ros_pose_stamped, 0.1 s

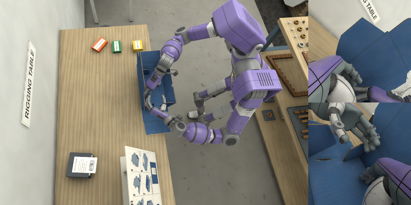R 505 6 878, 1 0 -100, 76 65 1, 91, tips 15 -4 125, 21 101 126, 4 102 126, -13 101 122. L 501 87 956, -4 -100 -8, -100 4 1, 59, tips 15 -10 125, 21 -84 125, 5 -85 125, -8 -83 122. Base. Camera 647 596 2108, -10 -38 -92, -99 12 6
right_pose: {position: {x: 0.5048, y: 0.0061, z: 0.8777}, orientation: {x: 0.416, y: 0.909, z: 0.002, w: 0.003}}
right_gripper: {position: 0.0909}
right_thumb: {thumb_x: 0.0150, thumb_y: -0.0043, thumb_z: 0.1246}
right_index: {index_x: 0.0211, index_y: 0.1012, index_z: 0.1257}
right_middle: {middle_x: 0.0039, middle_y: 0.1020, middle_z: 0.1257}
right_ring: {ring_x: -0.0126, ring_y: 0.1006, ring_z: 0.1217}
left_pose: {position: {x: 0.5012, y: 0.0867, z: 0.9565}, orientation: {x: 0.512, y: -0.526, z: 0.468, w: 0.491}}
left_gripper: {position: 0.0594}
left_thumb: {thumb_x: 0.0151, thumb_y: -0.0100, thumb_z: 0.1246}
left_index: {index_x: 0.0209, index_y: -0.0835, index_z: 0.1255}
left_middle: {middle_x: 0.0048, middle_y: -0.0851, middle_z: 0.1254}
left_ring: {ring_x: -0.0076, ring_y: -0.0835, ring_z: 0.1215}
base: {forward: 0.0000, left: 0.0000, turn_left: 0.000}

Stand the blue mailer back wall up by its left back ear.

right_pose: {position: {x: 0.4960, y: 0.0080, z: 0.9267}, orientation: {x: 0.403, y: 0.915, z: -0.007, w: -0.005}}
right_gripper: {position: 0.0706}
right_thumb: {thumb_x: 0.0150, thumb_y: 0.0070, thumb_z: 0.1246}
right_index: {index_x: 0.0211, index_y: 0.0911, index_z: 0.1259}
right_middle: {middle_x: 0.0040, middle_y: 0.0899, middle_z: 0.1257}
right_ring: {ring_x: -0.0126, ring_y: 0.0886, ring_z: 0.1218}
left_pose: {position: {x: 0.5005, y: 0.0866, z: 0.9420}, orientation: {x: 0.523, y: -0.508, z: 0.454, w: 0.512}}
left_gripper: {position: 0.0586}
left_thumb: {thumb_x: 0.0152, thumb_y: -0.0100, thumb_z: 0.1246}
left_index: {index_x: 0.0208, index_y: -0.0837, index_z: 0.1255}
left_middle: {middle_x: 0.0041, middle_y: -0.0837, middle_z: 0.1254}
left_ring: {ring_x: -0.0192, ring_y: -0.0813, ring_z: 0.1215}
base: {forward: -0.0001, left: 0.0000, turn_left: 0.000}
